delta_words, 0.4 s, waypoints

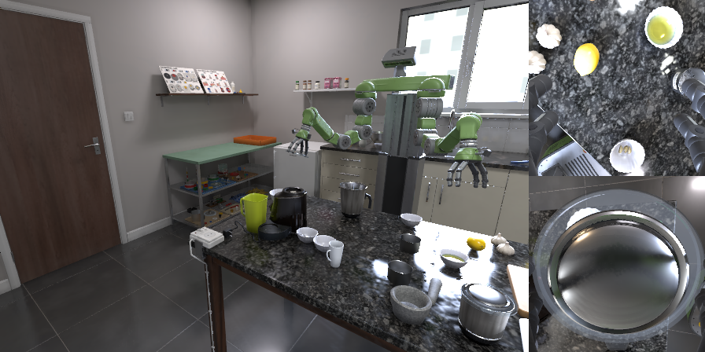R 204 336 1714, -32 94 -12, 59 30 75, 126, tips 18 -77 145, 18 80 143, -18 80 143, -18 -78 144. L 830 352 1077, -6 96 -29, -98 -11 -18, 112, tips 18 64 147, 18 -64 146, -18 -64 146, -18 64 146. Base. Camera 628, 0 27 96, 100 1 0

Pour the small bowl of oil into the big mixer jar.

R right 0 close 1t499533507i501459508m501458508r501531507 L right 0 open 1t500500500i500500499m500500499r500500499 B520582445
